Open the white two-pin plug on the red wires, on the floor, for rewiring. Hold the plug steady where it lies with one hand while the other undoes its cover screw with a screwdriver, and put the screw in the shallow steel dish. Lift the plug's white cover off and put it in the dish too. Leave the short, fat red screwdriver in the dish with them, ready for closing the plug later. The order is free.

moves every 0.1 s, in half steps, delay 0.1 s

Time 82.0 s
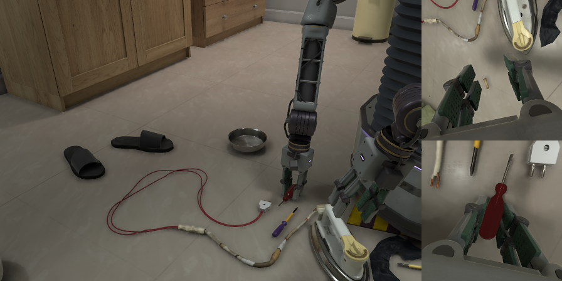C529 R558683494495600493420500560025e582535538 L566623401472595512596528506050e672529372

hold
hold
hold
hold
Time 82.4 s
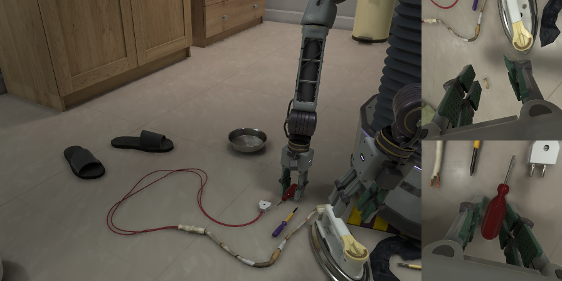C529 R558683494495600493420500560035e582535538 L566623401471595512596528506050e672529372

hold
R498496497
R495498491
R490498483502500499500
R485496478
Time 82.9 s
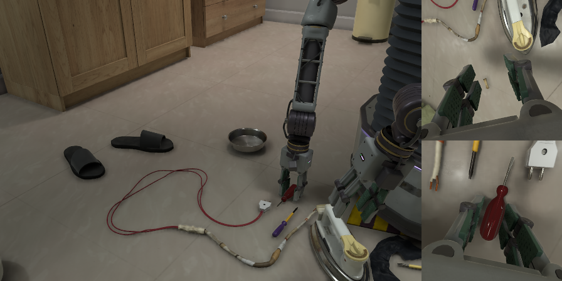C529 R557683493495600494420500560035e582535537 L566623401471595512596528506050e672529372

R482496476502500499500
R483498478502500499500
R487496482502500499500
R492496491502500499500
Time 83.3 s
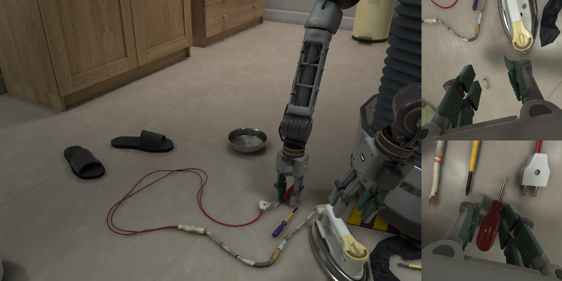C529 R553683488496600495420500560035e585537530 L566623401472595512596528506050e672529372

R497496495
hold
hold
R502496499500500500464
hold
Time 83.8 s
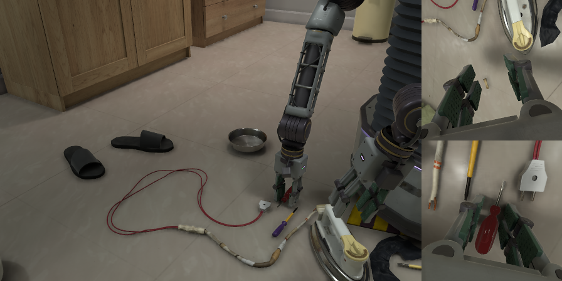C529 R552683487497600495420500560035e587538528 L566623401471595512596528506050e672529372

hold
R501496502
hold
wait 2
R500484500 L502496508503496501500
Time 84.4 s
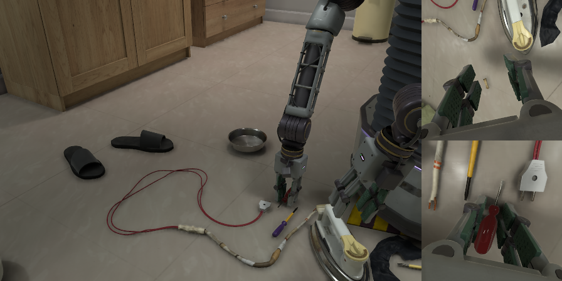C529 R552683487497600496420500560028e587538527 L566623401471595512596528506050e672529372

R500470500 L504494516508492502500
R501454502 L507490524511488503500
R504444502e442456547 L508490530514484504500
R503438501501502497500 L509490536518482503500
